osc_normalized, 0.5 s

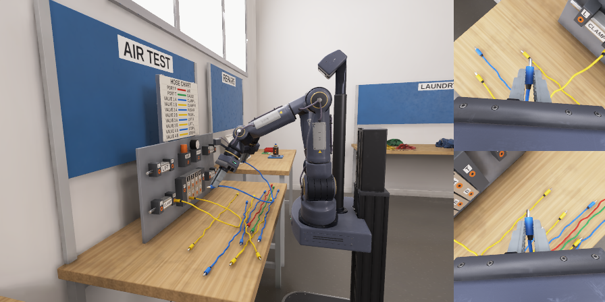R 451 -125 259, 43 -37 -82, -64 -77 1, 12. L 453 334 242, 44 37 -82, 64 -77 0, 12. Base. Camera 98 1299 511, 30 -95 -14, -96 -29 -3

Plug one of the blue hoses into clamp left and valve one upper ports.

[0.171, 0.629, 0.060, 0.002, 0.002, 0.551, 1.00, 0.169, 0.049, 0.055, 0.001, 0.009, -0.546, 1.00, 0.000, 0.000, 0.000]
